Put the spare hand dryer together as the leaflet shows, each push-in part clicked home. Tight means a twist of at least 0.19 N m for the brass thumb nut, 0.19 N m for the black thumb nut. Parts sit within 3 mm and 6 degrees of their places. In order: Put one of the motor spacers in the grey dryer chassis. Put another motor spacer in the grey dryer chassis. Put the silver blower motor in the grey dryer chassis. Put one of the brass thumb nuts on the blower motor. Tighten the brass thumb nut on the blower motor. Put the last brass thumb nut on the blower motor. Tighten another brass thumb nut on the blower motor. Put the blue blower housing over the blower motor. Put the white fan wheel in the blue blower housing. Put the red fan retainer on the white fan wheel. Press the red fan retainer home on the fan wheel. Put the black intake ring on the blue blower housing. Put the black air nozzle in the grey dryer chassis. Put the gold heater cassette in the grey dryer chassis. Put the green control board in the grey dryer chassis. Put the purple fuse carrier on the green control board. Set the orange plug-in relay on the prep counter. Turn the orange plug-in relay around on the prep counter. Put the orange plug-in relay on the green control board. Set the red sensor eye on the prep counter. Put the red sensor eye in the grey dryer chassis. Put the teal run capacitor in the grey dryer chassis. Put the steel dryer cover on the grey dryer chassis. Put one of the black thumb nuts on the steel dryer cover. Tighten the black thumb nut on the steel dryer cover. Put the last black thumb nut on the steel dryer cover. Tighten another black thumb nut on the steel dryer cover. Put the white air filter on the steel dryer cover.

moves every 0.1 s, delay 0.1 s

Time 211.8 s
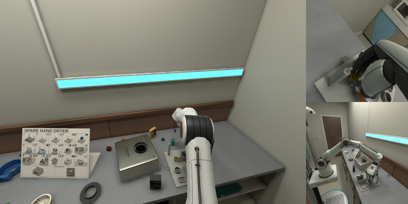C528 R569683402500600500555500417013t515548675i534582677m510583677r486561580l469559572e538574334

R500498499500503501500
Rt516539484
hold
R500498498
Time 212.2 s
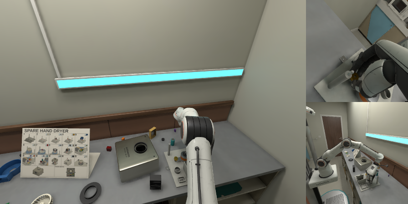C528 R569683402500600500552500414013t515548675i534582677m509583677r486561580l469559572e538575335

Rt516539483
Rt509521493i498490496m499489495
Rt499500500i500499500m500500501
Rt500499500i500501500m500501500
Rt500499500i500502500m500502500
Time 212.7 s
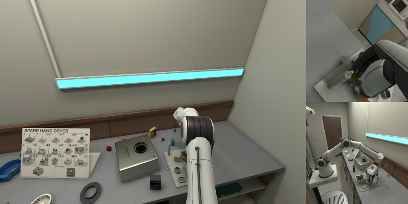C528 R569683402500600500552500414015t515547676i535583677m509584678r486561580l469559572e538575335

Rt501500499i500502499m500502499
Rt501499500i500503500m500503500
Rt503497500i499505501m500505500r500500504l501498505
Rt506497501r500499506l500498505
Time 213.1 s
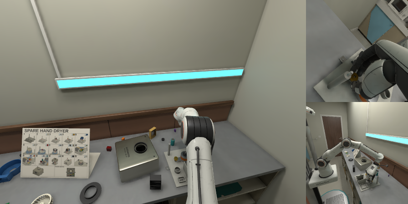C528 R569683402500600500551500414021t515544675i535587677m509587678r486561580l469559572e538575335

Rt505498501r500495507l501498508
Rt503500501r500497506
R500499499500497500500i500501500r500498505l501499506
R500499499500491500500
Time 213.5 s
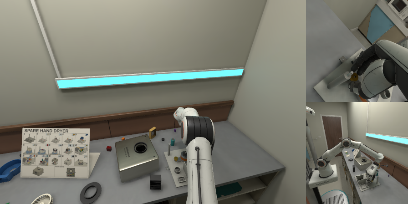C528 R569683402500600500551500414027t521542677i534590678m509591678r486557588l470556580e538575335

R500499499500486500500r500500503
R500499499500484500500r500500503l500500501
R499499499501483500500
R499499499501483500500r500501501
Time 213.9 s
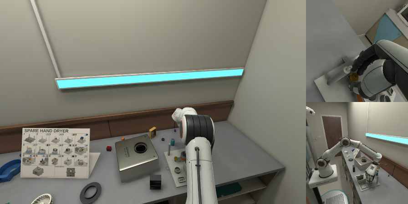C528 R570683402499600500569500427027t521542677i534591678m509591678r486556593l469556584e536570331

R499498499500485499500
R500499499500487499500
R500499499500491500500
hold
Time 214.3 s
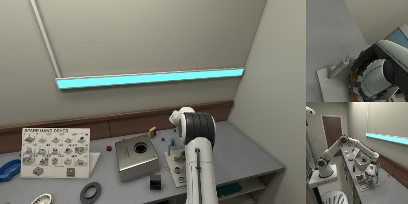C528 R569683402500600500582500443027t521542677i534591678m509591678r486557593l469556584e534566328

hold
hold
Rt501506500i500496500m500495500
hold
Rt500505500i500496500m500495500
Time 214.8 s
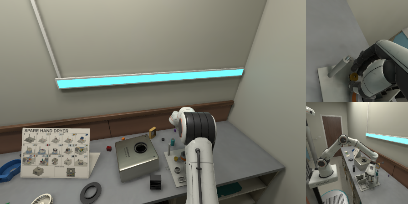C528 R569683402500600500584500445022t521545677i534588678m509588678r486557593l469556584e534566327

Rt500500499i500496500m500495500
Ri500496500m499500500
Rt500503499i499500500m500499499
Rt502519495i498494498m500493497r500500498l501500499
Rt503532490i498488496m499486494r500500496l501501496
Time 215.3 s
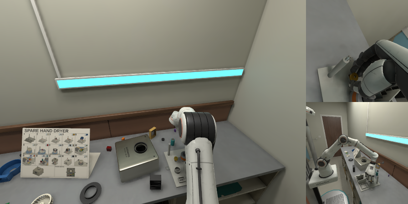C528 R569683402500600500584500445019t521545676i534585678m509585678r486557593l469556584e534566327

Rt503528491i498488496r500500496
Rt504531489i498486495m499486494r500500496l501501496
Rt504535487i497484494m500484493r500500496l501501497
Rt505539484i497482493m500483492r500501496l501501497
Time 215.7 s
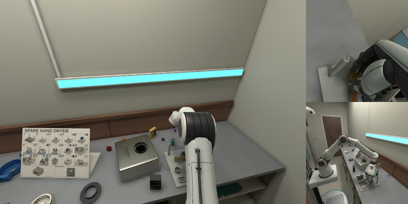C528 R569683402500600500584500445014t521548676i534584678m508583677r486557587l470557579e534566327

Rt505542481i496480492m499481490r500501496l500501497
R501499499500503500500r499501496l500500497
R501499499500509500500r499501496l500501497
R502499499500513500500m500483492r499501497l500501497
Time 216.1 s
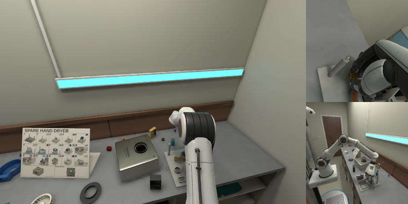C528 R569683402500600500582500442013t521549676i535585678m508582677r486558583l470558575e534566328

R502499499500516499500
R502499499500517499500r500502498
R502499498500518500500
R502499498501516501500t510541482m499481491r500502499l500500499
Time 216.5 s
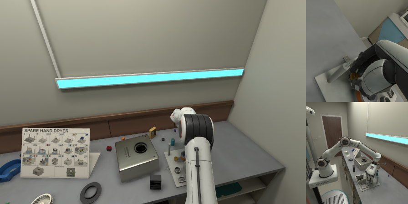C528 R569683402501600500566499425013t517549676i535584678m509584677r486560580l469559573e536571332

R502499498501514500500
R501499498500510500500t514541482m498480490
hold
hold
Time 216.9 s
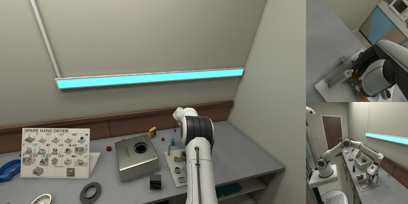C528 R569683402500600500553500415012t514550676i535583677m508584677r486561580l469559572e538575334

R501499497t516541482
R501499497500502500500
Rt517541482i495481492
hold
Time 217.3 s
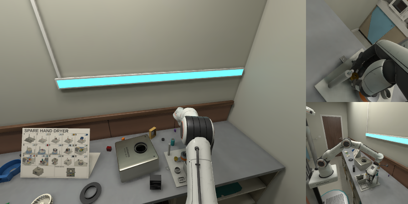C528 R569683402500600500552500415012t515549676i535583677m507584677r486561580l469559572e538575335

R501499497500504500500
R501499497500508500500t517542481
R501499497500512500500
R501499497500515500500
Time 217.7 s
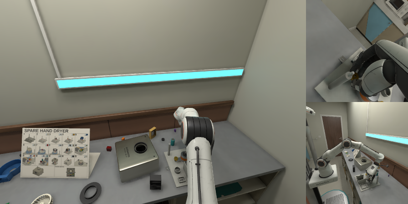C528 R569683402500600500546500411012t516549676i535583677m507583677r486561580l469559572e538576335

R501499497500515500500t518542481i495480491
R501499497500512500500
R501499497500508500500
R501499498500505500500t519543481
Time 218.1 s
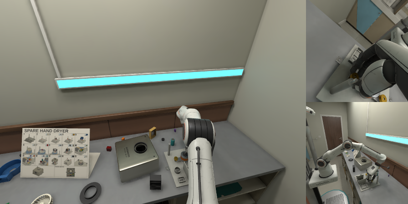C528 R569683402500600500529500404013t516549676i535583677m507583677r486561580l469559572e541580337

R501499498
R503499498t518542480i494477490m500486493
hold
Rt509523493i497488496m501493497
Rt499500500i501499500m501500500
Rt500499500i502500500m500501500
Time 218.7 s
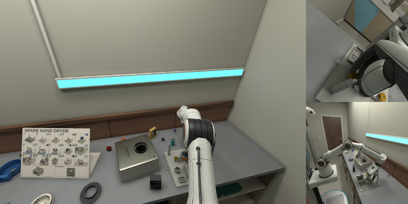C528 R569683402500600500528500404012t518549676i533585678m507580676r486561580l469559572e541580338

Rt501499500i501501500m499501500
Rt502500500i500502500m499502500
Rt502499500i500503500m500503500
Rt503496500i499505500m501508501r500500504l501498504
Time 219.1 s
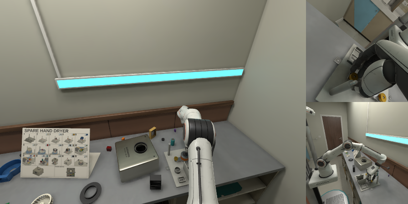C528 R569683402500600500527500404018t517545677i535587678m507582676r486561580l469559572e541580338

Rt504496499i499503500m502509501r500499506
Rt504497500m502507501r500495507l501498508
Rt502500500m501502501r500497507
Rr500501505l500500504
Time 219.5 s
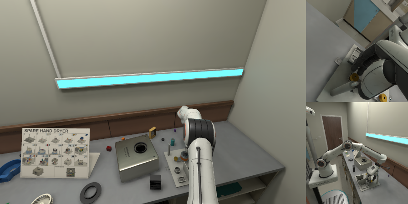C528 R570683402500600500527500404028t521541676i534591678m509591677r486559586l469557577e541580338

Rr500501505l500500502
R500499499500497500500l500500502
R500499499500491500500l501500502
R499499499500486500500r500499501l501500502
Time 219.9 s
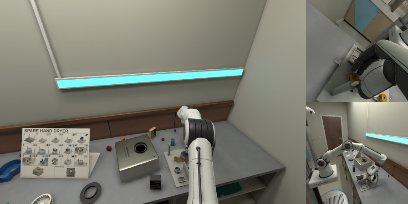C528 R570683402500600500529500404027t522542676i534591678m509591678r486558592l469556582e541580338

R499498499500484500500l501499501
R499499499500484500500l500499501
R500499499501483500500
R500499499500483500500
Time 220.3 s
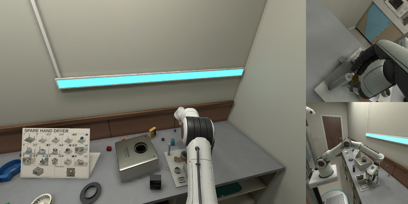C528 R569683402500600500550500413027t522542676i534591678m509591678r486557594l470556584e538575335

R500498499500483500500
R499499499500483500500
R499499498500483500500
R500498499500485499500
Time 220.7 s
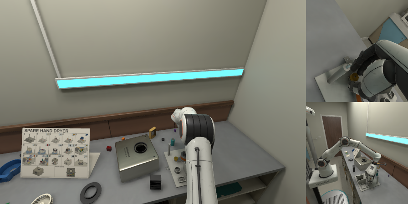C528 R569683402500600500571500430027t522542676i534591678m509591678r486557594l469555584e536570331

R500498499501488499500
R500499499501492500500
R500499499500497500500
R500499499
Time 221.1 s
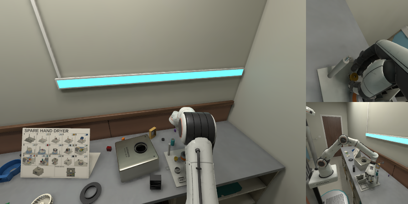C528 R570683402500600500583500445027t522542676i534591678m509591678r486557594l469555584e534566327

R499500499500500500500
hold
R500499499
Rt500504500i500496500m500495500
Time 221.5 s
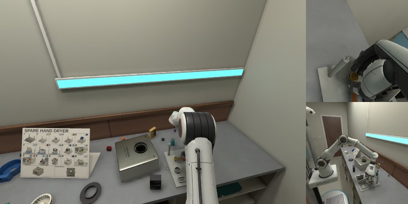C528 R569683402500600500584500445027t522542676i534591678m509591678r486557594l469555584e534566327

hold
Rt499504500i500496500m500495500
Rt499499500i500496500m500495500
Ri500496500m500495500
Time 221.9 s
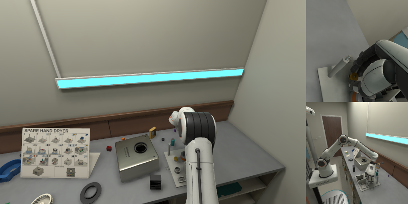C528 R569683402500600500584500445020t521544677i534586678m509585678r486557594l469555584e534566327

Rt500501500i499500500m500499500
Rt502518495i498494497m500494496r500500498l501500498
Rt503534488i497487495m499486493r500500496l501501496
Rt505543482i497480493m499480490r500500496
Rr500500496l501501496
Rt503535486i497483494m499484492r500500496l501501497
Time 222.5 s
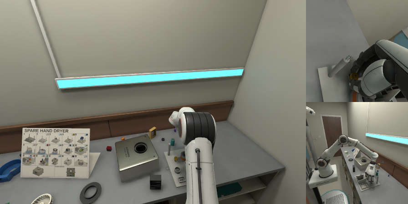C528 R569683402500600500584500445014t522548676i534584678m509583677r486557590l470556581e534566327

Rt502529489i497487495m499487494r500500496l501501497
Rt502531488i497486494m499486493r500501496l500501497
Rt502530489i497486495r499501496l500501497
Rt502529489i497487495m499487494r499501496l500501497
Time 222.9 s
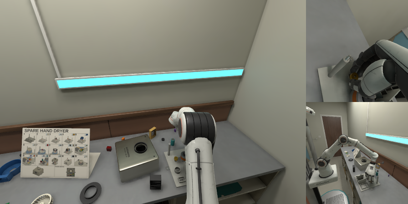C528 R569683402500600500584500445015t522547676i534584677m509583677r487557585l470558577e534566327

R501499499500503500500t502530489i497486495m499486494r499501497l500501497
R501499499500509500500t503533487i497484494m499485493
R501498499500513500500t504537485i497482494m499483492r500502498l500501498
R501498498500516500500t505541482i496481492m499480490
